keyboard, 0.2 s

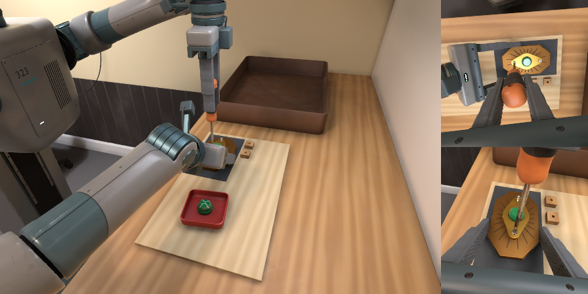R -28 427 561, 24 63 74, 95 0 -31, 88. L -26 268 554, 0 100 0, 24 0 97, 33. Base. Camera 1256, -1 58 81, 100 2 0

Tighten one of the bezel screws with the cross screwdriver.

R> x10 L> d1 r4 w1 q12 x33
